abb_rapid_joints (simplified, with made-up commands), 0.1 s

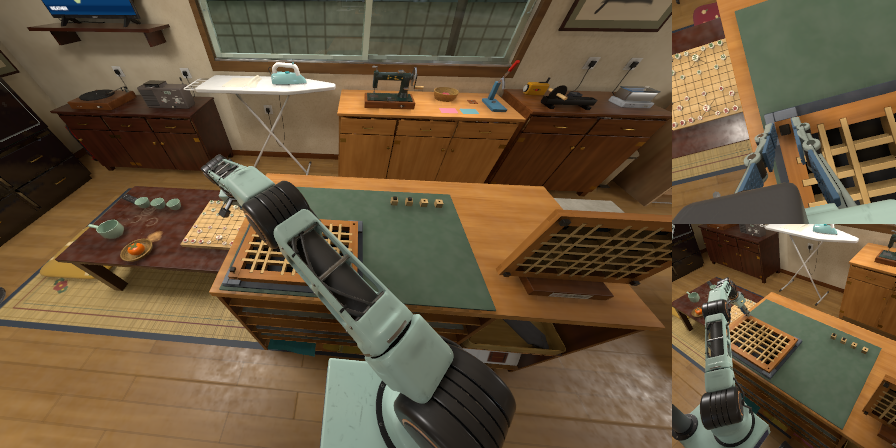R joints -49 71 -5 39 -11 57 53, 593 512 70, 34 0 -94, 0 -100 0, 26. Torso joints 340. Base. Head 5 48. Camera -1 142 695, 67 6 -74, 9 -100 0
MoveAbsJ [-49.4,71.0,-5.4,38.8,-11.3,57.2,53.0], v10, fine, tool0;
g_MoveTo 25.9;
Set_torso [340.2];
Set_base [0.0,0.0,0.0];
Set_head [5.0,47.7];

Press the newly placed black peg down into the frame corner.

MoveAbsJ [-49.1,69.9,-5.1,38.8,-11.1,58.2,52.5], v100, fine, tool0;
Set_head [5.1,47.7];
